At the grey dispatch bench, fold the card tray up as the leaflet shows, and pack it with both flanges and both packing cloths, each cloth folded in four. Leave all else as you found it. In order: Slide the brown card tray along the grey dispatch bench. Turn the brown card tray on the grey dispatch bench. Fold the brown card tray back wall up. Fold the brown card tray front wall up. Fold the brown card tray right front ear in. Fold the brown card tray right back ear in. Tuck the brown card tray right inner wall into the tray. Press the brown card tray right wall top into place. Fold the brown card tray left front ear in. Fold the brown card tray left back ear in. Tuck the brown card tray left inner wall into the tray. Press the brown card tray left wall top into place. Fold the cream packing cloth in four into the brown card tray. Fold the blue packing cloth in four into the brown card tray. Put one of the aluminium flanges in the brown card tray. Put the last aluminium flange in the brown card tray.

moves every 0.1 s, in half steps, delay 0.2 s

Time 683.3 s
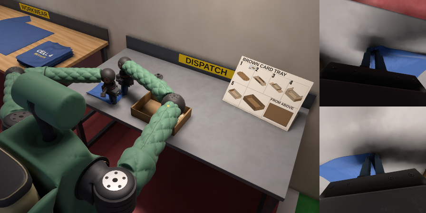C541 R444766587492599492583503444013e516703484 L429766563505599509417499556014e302708546

R494504502 L494504502500500500500
R494504502 L492504503
L493504500
hold
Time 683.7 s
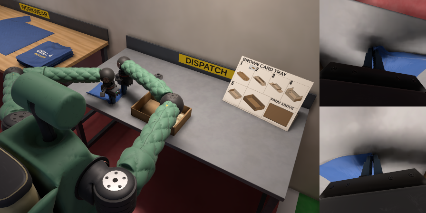C541 R443766587492599492583502444007e514703484 L428766564505599509417499556006e301708546

hold
hold
R501500497 L499498498
R499494498 L499494498
R499484498 L499484498
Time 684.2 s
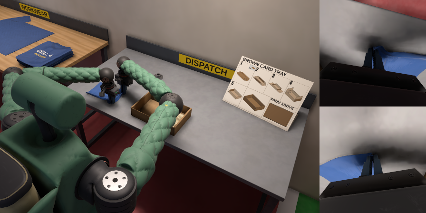C541 R442766588492599492583502444007e514703485 L428766564505599509417499556006e300707545

R499474498 L498472497
R499464498 L496464498
R494458499 L496458501
R493454500 L494454502
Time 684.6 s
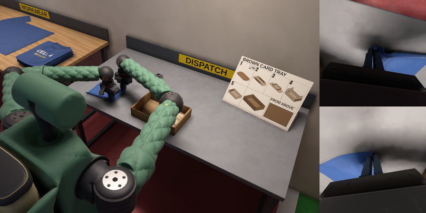C541 R442763588492599492583502444007e514701485 L427763565505599509417499556005e300707545

R492450503e473482511 L492452503
R491448504e470478513 L491450504
R491448504e472478509 L491446504
R491444504e471476510 L491444504
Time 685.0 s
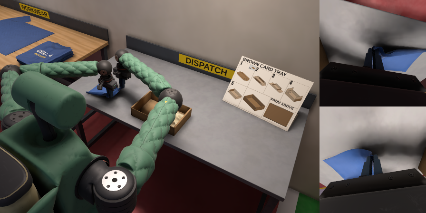C541 R440753589492599492583502444007e513697485 L426753566505599509417499556005e298704545

R491442504 L491444504
R491440504 L493440504e501484502
R493436504 L493436504e502476503
R494438502 L494438502
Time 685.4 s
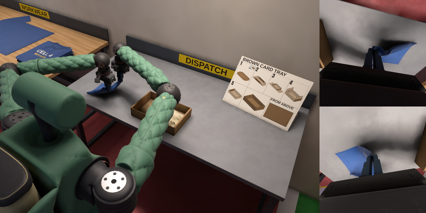C541 R438742590492599492583502444007e510690487 L423742567505599509417499556005e297700544

R494440502 L494438502
R496434501 L497434502
R497436499e470470508 L497438499
R500434500 L500436500
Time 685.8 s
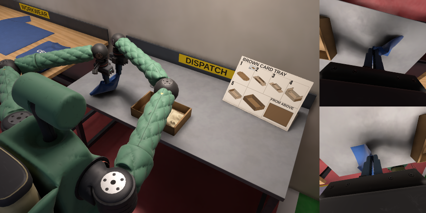C541 R437729592492599492583502444007e507684487 L422729568505599509417499556005e297695545

R501436497 L501434497
R502442496 L502442496
R505446497 L505446497
R512452492 L510452493
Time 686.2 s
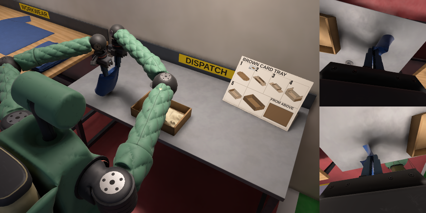C541 R436716592492599492583502444007e506676488 L422716569505599509417499556005e298691546

R517456486 L517456489
R524460482e506484494 L525458483
R530464480 L530462480
R533466478 L532466479
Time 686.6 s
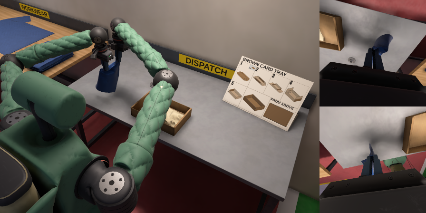C541 R439707591492599492583502444007e507672487 L424707567505599509417499556005e302688548

R535468477 L535470477
R537470475 L538472474
R542472472 L543472471e546486518
R547474469e530496487 L547472469500502500500e542468513
